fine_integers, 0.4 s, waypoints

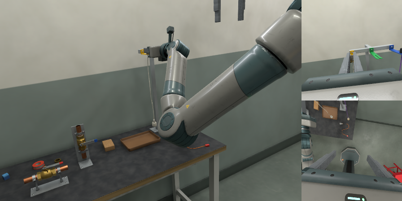R 521 30 628, 0 0 -100, 0 -100 0, 128. L 777 311 520, 100 0 0, 0 -100 0, 13. Camera -193 806 585, 86 -43 -29, -47 -88 -9
52122,2979,62788,31407,9,-21,12800,77720,31125,51965,-22158,-66,-22255,1274

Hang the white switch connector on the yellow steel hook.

52138,2987,62780,31405,6,-24,12800,77707,31143,51859,-22167,-72,-22240,4374
